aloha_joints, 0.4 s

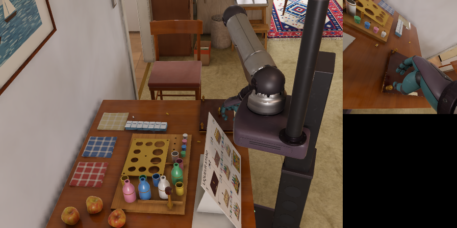R joints 53 70 -20 117 -65 -56 5, 259 -270 87, 1 1 -100, 100 1 1, 29, tips 16 24 124, 24 67 125, 7 68 125, -10 41 61, -21 40 56. Torso joints 838. Base. Camera -72 1106 1200, 34 -72 -61, -92 -38 -7
[0.929, 1.218, -0.342, 2.046, -1.137, -0.984, 0.080, 0.30, 0.016, 0.024, 0.124, 0.024, 0.067, 0.125, 0.007, 0.068, 0.125, -0.010, 0.041, 0.061, -0.021, 0.040, 0.056, 0.838, 0.000, 0.000, 0.000]

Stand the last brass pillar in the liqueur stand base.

[0.748, 1.098, -0.207, 2.142, -0.646, -0.824, 0.164, 0.28, 0.016, 0.025, 0.124, 0.024, 0.068, 0.125, 0.007, 0.068, 0.125, -0.010, 0.041, 0.065, -0.021, 0.039, 0.059, 0.838, 0.000, 0.000, 0.000]
